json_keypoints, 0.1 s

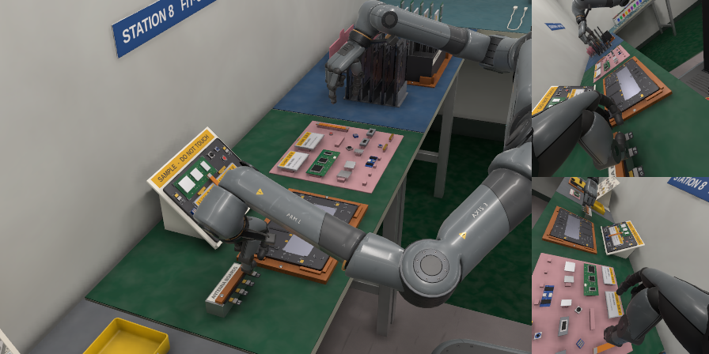R 546 -308 146, 0 0 -100, 68 74 0, 39, tips 17 8 124, 27 84 125, 6 44 75, -13 40 67. L 567 333 62, 0 -1 -100, -4 100 -1, 4, tips 17 -32 107, 25 -61 109, 6 -44 75, -13 -40 67. Base. Camera 184 1219 869, 31 -79 -53, -94 -34 -5
{"right": {"points": [545.4, -307.7, 265.9, 525.8, -329.7, 145.8, 565.9, -285.9, 145.9], "thumb": [17.2, 8.0, 123.5], "index": [26.9, 83.9, 125.3], "middle": [5.6, 44.0, 75.1], "ring": [-13.1, 40.2, 67.2]}, "left": {"points": [567.2, 334.4, 181.8, 566.6, 344.8, 61.7, 567.6, 320.7, 62.0], "thumb": [17.0, -31.8, 107.3], "index": [25.2, -61.2, 108.8], "middle": [5.6, -43.8, 74.9], "ring": [-13.1, -40.2, 66.7]}, "base": [0.0, 0.0, 0.000]}

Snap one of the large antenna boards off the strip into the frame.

{"right": {"points": [545.1, -307.9, 266.2, 525.5, -329.9, 146.1, 565.6, -286.1, 146.2], "thumb": [17.0, 7.6, 123.1], "index": [26.9, 84.6, 125.3], "middle": [5.6, 44.0, 75.5], "ring": [-13.1, 40.3, 67.2]}, "left": {"points": [567.3, 334.4, 176.7, 566.7, 344.8, 56.5, 567.8, 320.7, 56.9], "thumb": [17.0, -31.4, 107.4], "index": [25.3, -61.4, 108.8], "middle": [5.6, -44.0, 74.3], "ring": [-13.3, -40.0, 66.6]}}
